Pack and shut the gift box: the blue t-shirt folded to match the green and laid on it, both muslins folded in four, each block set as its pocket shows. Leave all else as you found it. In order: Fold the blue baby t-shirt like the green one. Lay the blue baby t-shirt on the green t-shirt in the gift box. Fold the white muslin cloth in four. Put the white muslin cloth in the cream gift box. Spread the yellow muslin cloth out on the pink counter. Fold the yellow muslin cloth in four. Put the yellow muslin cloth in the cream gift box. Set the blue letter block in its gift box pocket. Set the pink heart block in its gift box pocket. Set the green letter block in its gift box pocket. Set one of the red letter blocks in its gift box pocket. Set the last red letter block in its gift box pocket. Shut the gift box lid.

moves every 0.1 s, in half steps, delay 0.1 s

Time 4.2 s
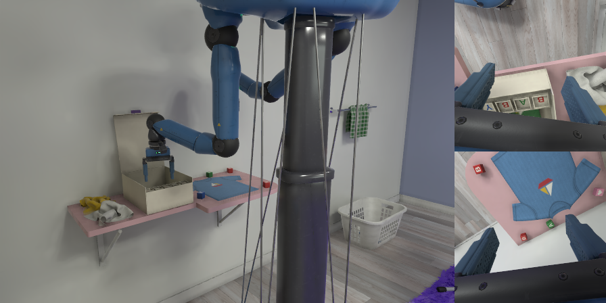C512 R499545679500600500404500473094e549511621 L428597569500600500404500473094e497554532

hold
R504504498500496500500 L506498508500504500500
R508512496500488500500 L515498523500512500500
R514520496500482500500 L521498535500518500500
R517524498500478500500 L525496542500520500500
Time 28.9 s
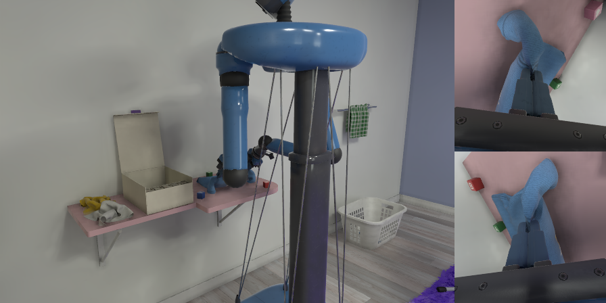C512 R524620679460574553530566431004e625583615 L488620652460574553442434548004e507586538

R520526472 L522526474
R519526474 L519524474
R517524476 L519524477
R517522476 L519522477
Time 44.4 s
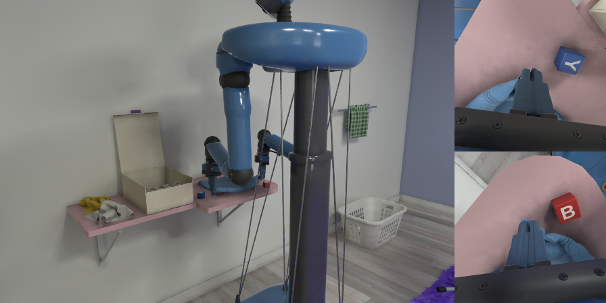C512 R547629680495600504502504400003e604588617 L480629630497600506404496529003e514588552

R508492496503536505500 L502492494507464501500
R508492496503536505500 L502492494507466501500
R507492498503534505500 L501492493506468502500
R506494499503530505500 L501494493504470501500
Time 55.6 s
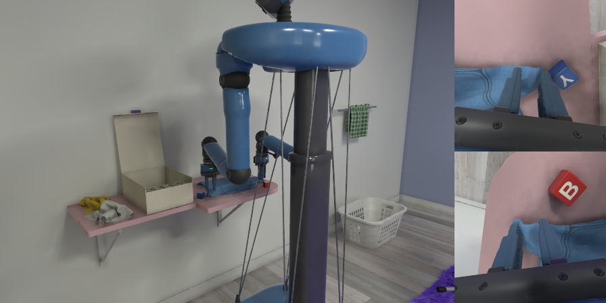C512 R546633684500600500458500409026e600589622 L477631632500600500401500484026e512589557

R500496497 L501498498
R501496498 L501496498
R501496498 L503496497
R503496497
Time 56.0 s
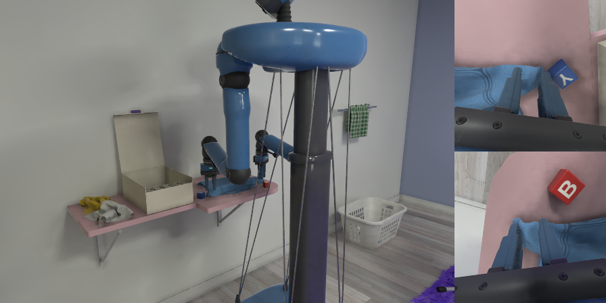C512 R546631684500600500458500409026e600589622 L477630632500600501401500484026e511589557

hold
hold
R501502498
R501500498502500501503 L501500498500500500503
R499490502505500504500 L499490502503498503500
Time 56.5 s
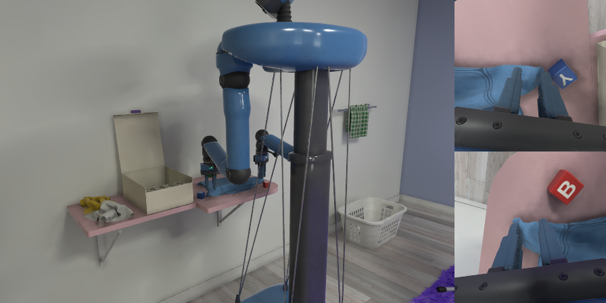C512 R546631684500600500458500409026e600589622 L477630632500600500401500484026e511589557

R495478503508502506505 L499478504508498506505
R493468505511504509500 L498472506511498509500
R493464505511504509504 L495470509512496510503
R491470505509502508500 L495474512511496509500
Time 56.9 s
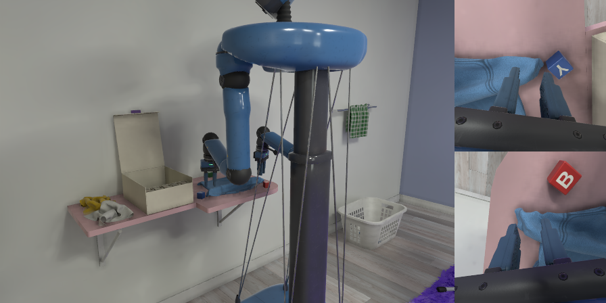C512 R545624686494600507456504410034e601589621 L476624633494600508402496482034e512589556

R488480508508504506500 L494482513508496506500
R481492513503506503500 L492492522504494501500
R472500518500508500500 L490498531501492498500
R461502525498512499500 L487502541497488497500
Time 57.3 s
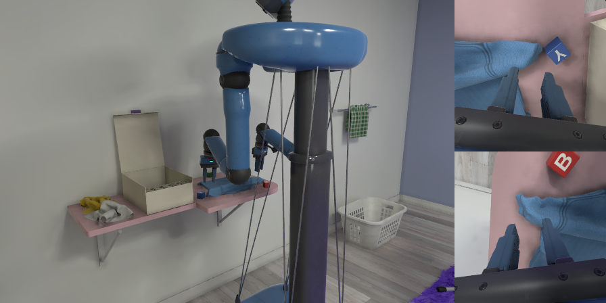C512 R540621689492599511452506413034e598589624 L474621638492599511403495477034e510589559

R455502530496516499500 L484502551497484497500
R448500535494518498500 L482502560498482496500
R442500536494520498500 L482500566497480495500
R438500537494520498500 L484500570495480496500
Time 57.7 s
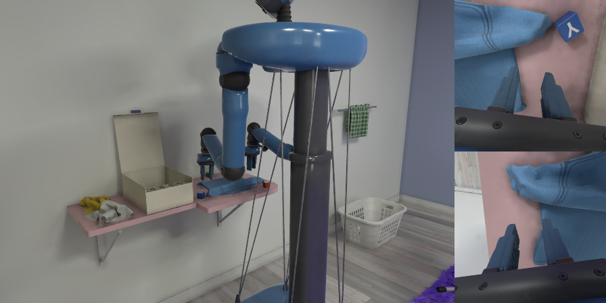C512 R529621696495600508440503420034e587588635 L470621652494600507407497465034e504588574

R436500541494522498500 L483500571497478495500
R437500539494522498500 L483500571497478495500
R438500537494520498500 L483500569497480495503
R444500534496520499500 L485500563497480495500
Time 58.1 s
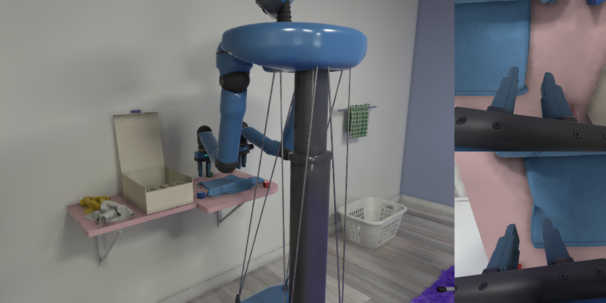C512 R514622706499600503428501430034e573584648 L466622668497600502413499450034e498583591

R449500531496518499500 L487500557498482496500
R458500525496514499500 L490498546498486496500
R469498519498512499500 L492498535497490497503
R484498507500506500500 L496500517500494500503
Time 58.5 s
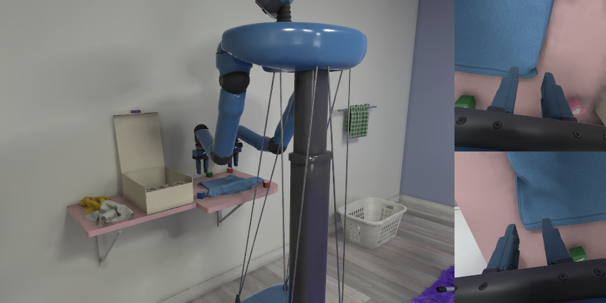C512 R505622712501600500420501439034e564578655 L463621679500600499420500440034e494578603

L502500504502498501503
hold
R503500497
hold
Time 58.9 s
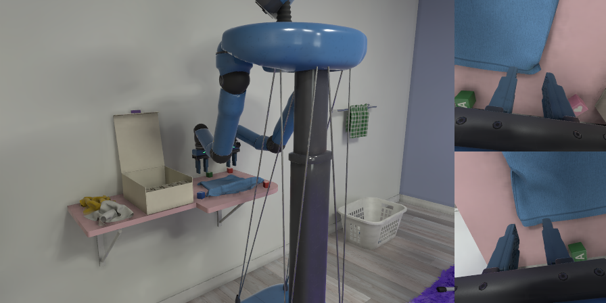C512 R504621712500600500420500440034e564578656 L463621680500600500420500440037e494577603

hold
R500508500 L500508500
R500516500 L499516502
R500522500 L500522503
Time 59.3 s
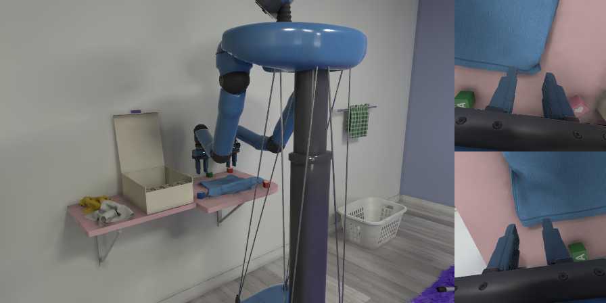C512 R504623713500600500420500440034e564578656 L463623680500600500420500440037e494577603

R497524500 L500524503
R497526500 L502526504
R497528500 L501528506
R499528502 L499528504
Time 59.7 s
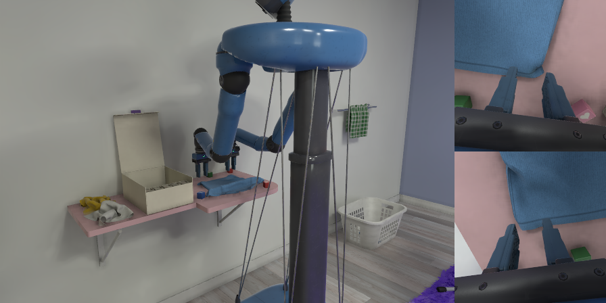C512 R503629713500600500420500440034e563578656 L463629682500600500420499440037e493577604

R499526502 L500526503
R500524500 L502524501
R501522498 L502522501
R503520497 L500520500
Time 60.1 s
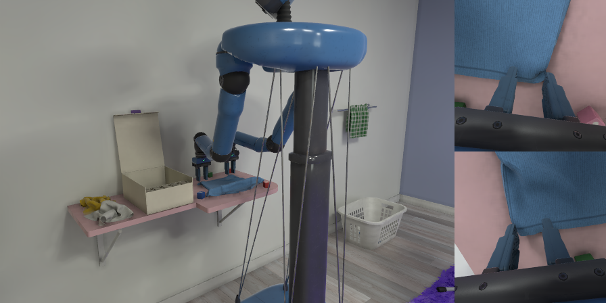C512 R502634714500600500420500440034e563578656 L462634683500600500420499440037e493576605

R503520497 L501518498
R503518497 L501518496
R503516497 L503516497500500500497
R503512497 L503512497500500500509
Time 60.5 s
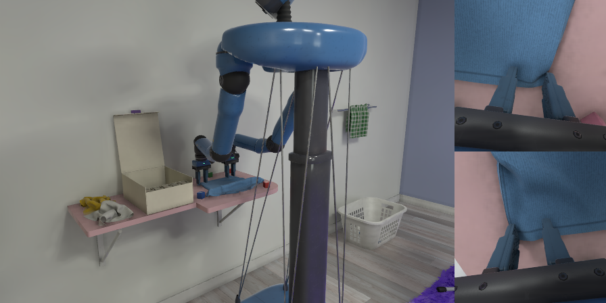C512 R502638714500600500420500440034e563578656 L462639683500600500420499440037e493576605

R501508498 L503508497
R501504498
hold
R503504497500500500497 L501502496500500500495
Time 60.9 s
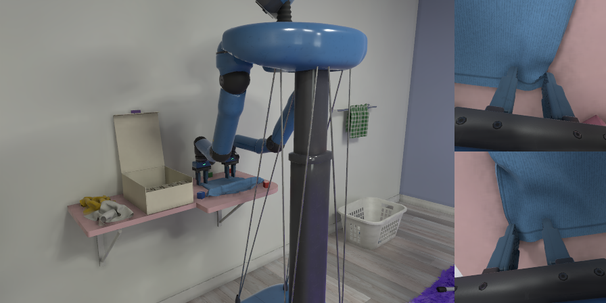C512 R502639714500600500420500440034e563578656 L462639683500600500420500440036e493576605

L503502497
R501502496
hold
hold
hold
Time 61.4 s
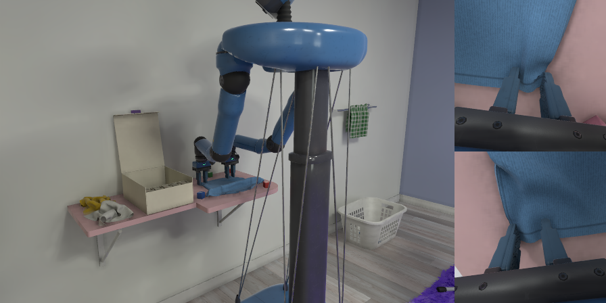C512 R502639714500600500420500440031e563578656 L462639683500600500420500440031e493576605

R503504497500500500495 L501502498500500500495
R501504496
R501502496498500499495 L504502498500500500496
R498504496 L506502499
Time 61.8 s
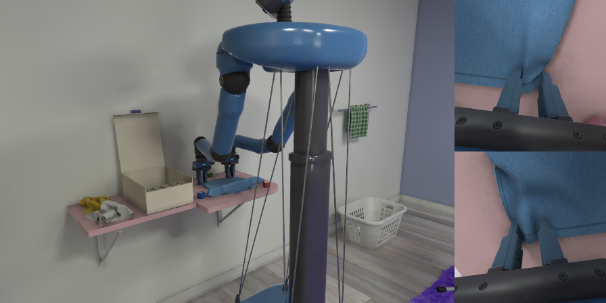C512 R502639713500600500420500440022e563577656 L463639683500600500420500440022e493576605

R498504496500500500496 L504502501500500500495
R499502494 L504502501
R499502494500500500495 L504502501500500500496
R498504493 L506502499
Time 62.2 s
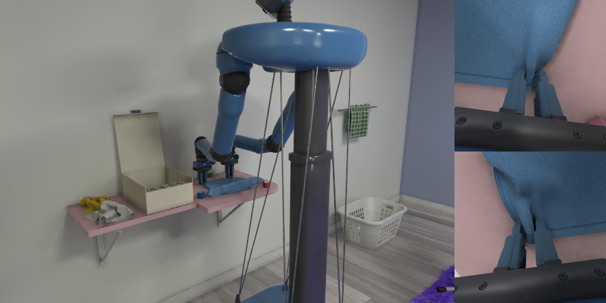C512 R501639713500600500420500440013e563577656 L463639684500600500420500440014e493576606

R497504495500500500496 L506502499500500500496
R498502493 L506502499
R499502494500500500497 L504502501500500500497
L504502501
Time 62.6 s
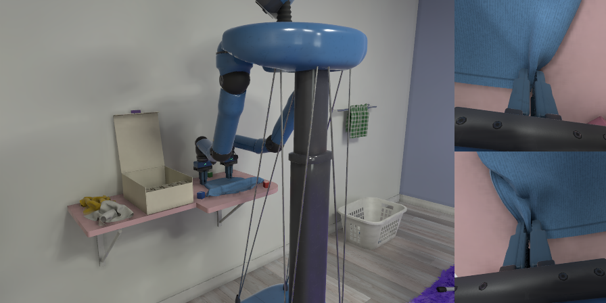C512 R500639712500600500420500440004e562577656 L464639684500600500420500440004e494576606

R500504497500500500503 L506502499500500500503
hold
hold
R501502496500500500497 L501502498500500500497
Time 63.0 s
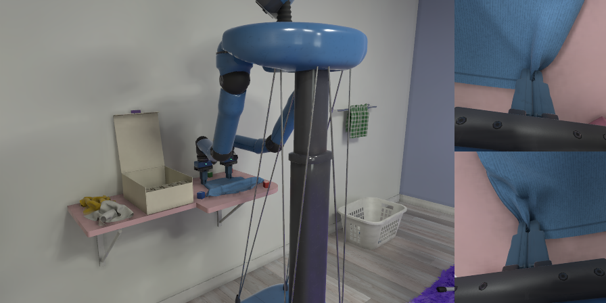C512 R500639712500600500420500440005e562577656 L465639684500600500420500440004e494576606

hold
hold
R501504498500500500504 L501502498500500500504
hold
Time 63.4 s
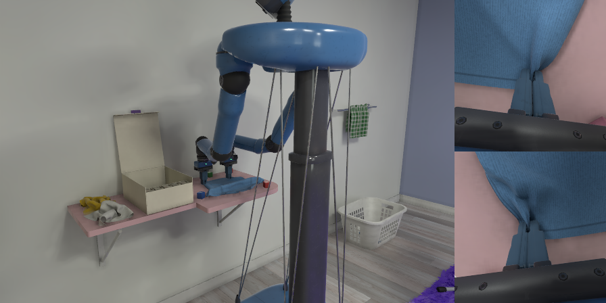C512 R500639712500600500420500440003e562577656 L465639684500600500420500440003e494576606

L501502498500500500504
hold
hold
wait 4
R503496497 L503496497502500501500
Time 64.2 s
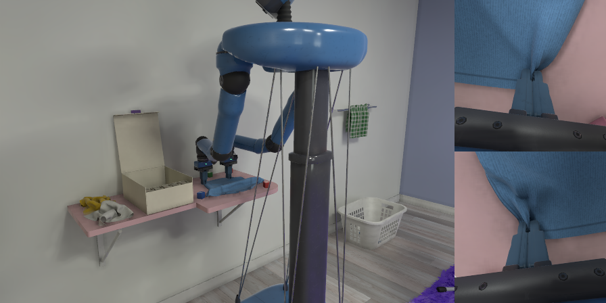C512 R500639712500600500420500440004e562577656 L465639684500600500420500440004e494576606

R503490497503500500500 L503490497503500503500
R503484497504500501500 L501484496503500503500
R505480494505500504500 L501478496505500504500
R505476494505500504500 L501476496505500504500
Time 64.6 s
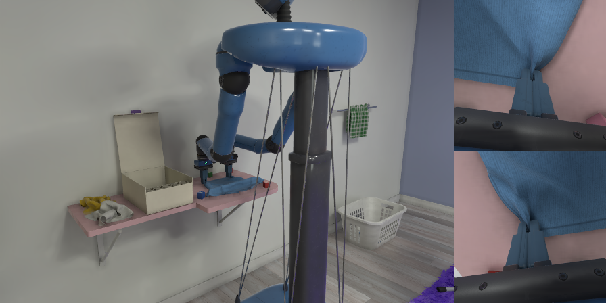C512 R500636712499600502420500440004e564579654 L465636684498600502420500440004e495577604

R505474494505500504500 L504474495505500504500
R505470494505500504500 L505470494505500504500
R506464492505500504500 L506464492505500504500
R509452489506500505500 L508454491505500504500
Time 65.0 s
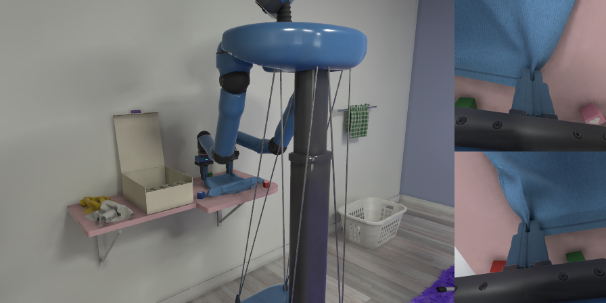C512 R501629711495600506420500440004e566580652 L465629683495600506420500439004e496579601

R510446485506500505500 L510446488506500505500
R511442483507500504500 L511440483508500506500
R513438485507500504500 L512438482506500505500
R513438485506500505500 L514440483506500505500
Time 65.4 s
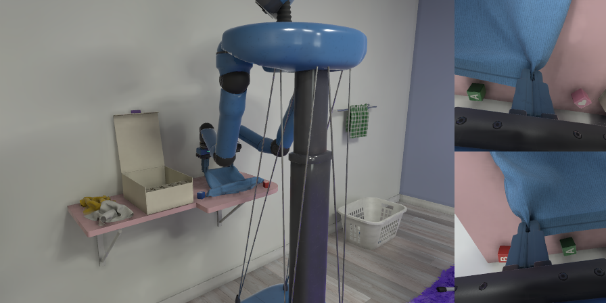C512 R503616708492599511420500440004e569582649 L467616680491599511420500439004e498581598

R513442485506500505500 L513442485506500505500
R511450486505500504500 L513450485505500504500
R509458486505500504500 L511458486503500503500
R506468489 L506468489503500503500
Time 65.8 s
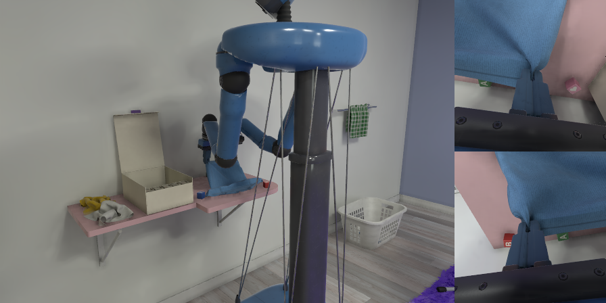C512 R505604705488598515420500440004e570583648 L470604678488598515421500439004e499581597

R505482494503500500500 L505480494
R500496500 L501496498
R496510505500500500500 L496510505
R491522511498500499500 L491522511498500499500
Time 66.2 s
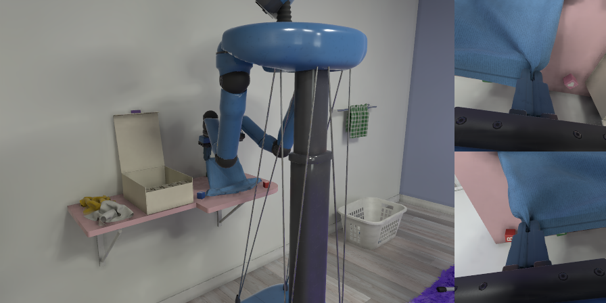C512 R505603705488598516420500440004e569582648 L470603678488598516421500439004e499581597

R487528515497500497500 L489528517497500497500
R485532519495500496500 L486534520495500496500
R485536521495500496500 L482536522495500496500
R486536520497500497500 L484536520497502497500
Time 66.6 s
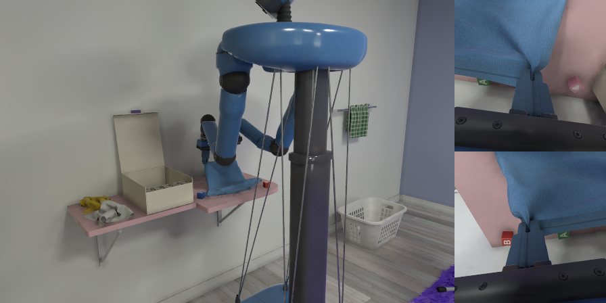C512 R502610709491599513420501440004e566581651 L466610682490599512421500439004e497579601

R486534520496500499500 L486534517497502497500
R489532517496500499500 L489532514497500497500
R489530514497500497500 L489530514497500497500
R489530514495500496500 L489530514495500496500
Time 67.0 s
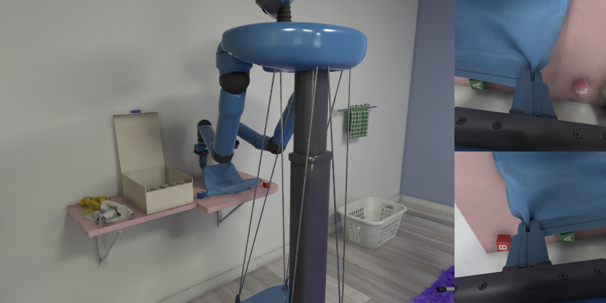C512 R498617714493599510420500440004e563578654 L463617687492599509420500440004e495577604

R489532514495500496500 L489530514495500496500
R490530512495500496500 L490530515497500497500
R490530512497500497500 L493530512497500497500
R493528512497500497500 L491528511497500497500
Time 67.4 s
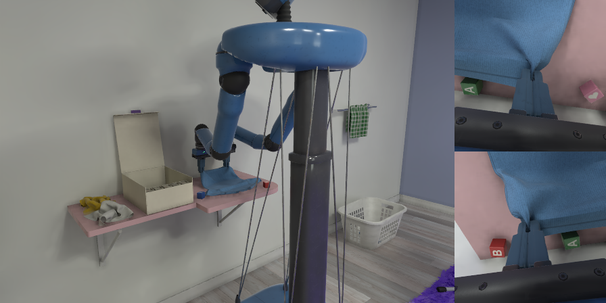C512 R495624717496600506420500440004e560575658 L460624690495600506420500440004e493574609

R494526511497500497500 L492526509497500497500
R494526508497500497500 L494526508497500497500
R494526508497500497500 L494526508497500497500
R494524508497500497500 L494524508497500497500
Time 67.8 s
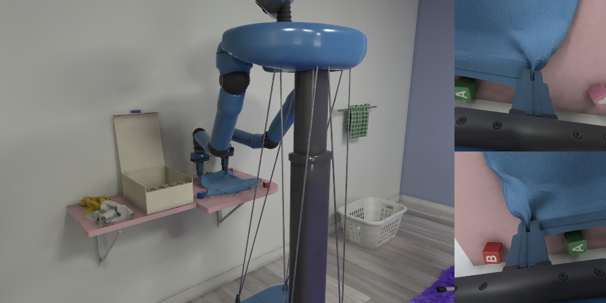C512 R494630720498600503420500440004e557572662 L458630693497600503420500440004e490571613

R496524507497500497500 L493524505497500497500
R498522506 L495522503497500497500
R496520505498500499500 L497520503
R499518502 L499516502498500499500
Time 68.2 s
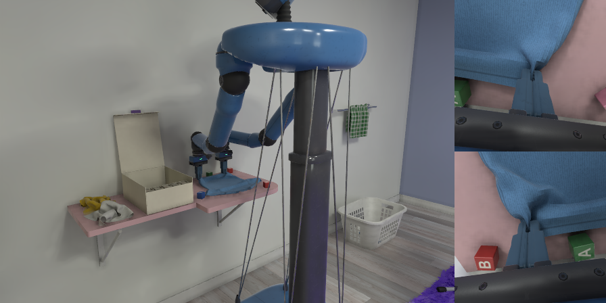C512 R492635722500600501420500440004e554569665 L457635695499600500420500440004e488567617

R500514500498500499500 L500514500
R501512498 L501510498
R503510497 L502510494
R504508495 L502508494
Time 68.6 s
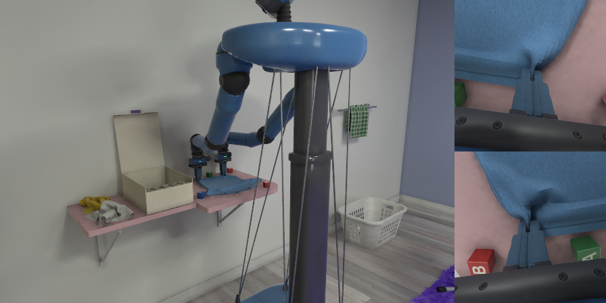C512 R492638723500600500420500440004e552567666 L456638696500600500420500440004e487565619

R504504495 L502504494
hold
R503500497
hold
hold
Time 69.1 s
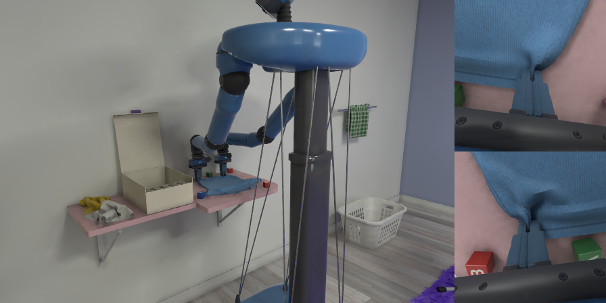C512 R491639723500600500420500440004e552567666 L456639696500600500420500440004e487565619

R504500495 L504500495
R504502495500500500510 L504502495500500500510
R505502497500500500504 L502502494500500500504
R507502498500500500508 L501500493500500500508
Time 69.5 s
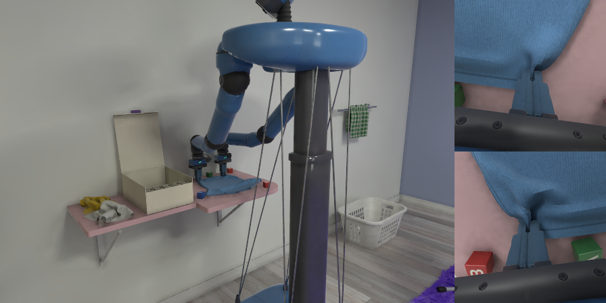C512 R492639723500600500420500440004e552567667 L456639696500600500420500440004e487565620

R507502498 L499500492
R508502499500500500512 L498502490500500500514
R510502500 L498502490
R510502500500500500506 L496500489500500500518
